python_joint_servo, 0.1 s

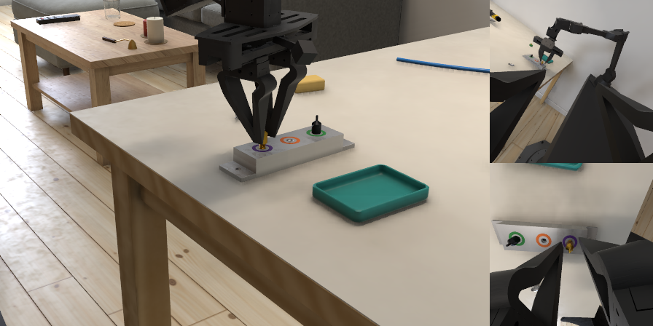R joints 38 37 73 0 71 -76, 460 -155 43, -1 0 -100, -91 -41 1, 22. L joints 48 -23 152 142 38 46, 241 154 225, 33 -94 -12, -89 -35 29, 66. Camera 132 -674 275, 47 79 -40, 86 -51 0
right.servo_j([0.667, 0.639, 1.269, 0.001, 1.240, -1.332])
right.gripper.move(0.022)
left.servo_j([0.837, -0.408, 2.658, 2.474, 0.659, 0.798])
left.gripper.move(0.066)

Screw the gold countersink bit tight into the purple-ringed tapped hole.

right.servo_j([0.667, 0.639, 1.269, 0.001, 1.240, -1.772])
